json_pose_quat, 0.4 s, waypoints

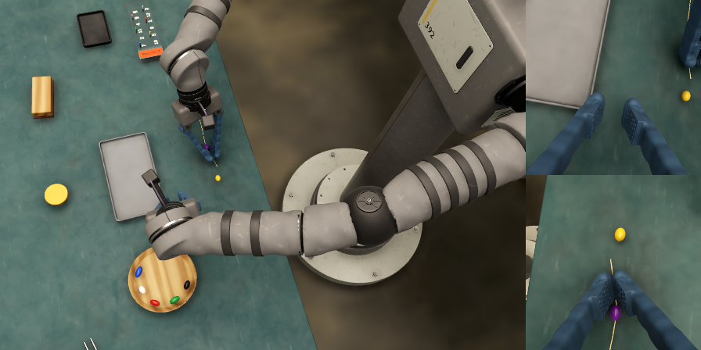R 564 -42 16, -10 45 -89, 98 22 0, 0. L 678 58 48, -13 -53 -84, -99 2 14, 20. Camera 752 478 1203, -22 -34 -92, -94 33 10
{"right": {"position": [0.564, -0.042, 0.016], "rotation": [0.185, -0.607, -0.759, -0.148], "gripper": 0.000}, "left": {"position": [0.678, 0.058, 0.048], "rotation": [0.244, 0.685, -0.671, 0.146], "gripper": 0.020}}

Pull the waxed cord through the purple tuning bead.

{"right": {"position": [0.565, -0.041, 0.016], "rotation": [0.186, -0.625, -0.742, -0.159]}, "left": {"position": [0.679, 0.059, 0.048]}}
